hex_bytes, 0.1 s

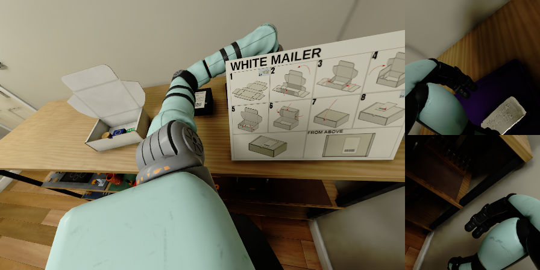R 302 468 -187, -5 100 -2, 39 3 92, 37, tips 13 14 105, 18 64 106, 4 64 105. L 255 354 520, 0 100 0, -96 0 -28, 54, tips 12 -6 105, 18 -73 106, 3 -73 105. Base. Head 69 46. Camera 1275, -16 76 63, 98 21 0

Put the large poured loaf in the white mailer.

8008008008008008008AC8008008008008008008008008007F68018917FC80180D6268067C18007FC830800800823800800800800800800
